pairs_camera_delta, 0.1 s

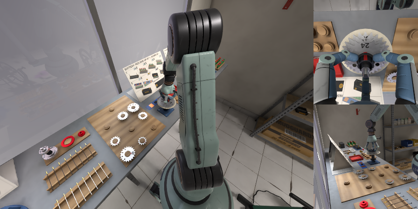R 72 -33 784, 0 67 74, -96 21 -20, 38, tips 0 -27 133, 23 13 132, -23 13 133. Base. Camera 673, 0 -67 -74

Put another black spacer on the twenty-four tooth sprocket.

position x=+0 y=+2 z=+2 grip=-15 thumb thumb_x=+0 thumb_y=+3 thumb_z=-1 index index_x=-4 index_y=-1 index_z=-2 middle middle_x=+4 middle_y=-2 middle_z=-2
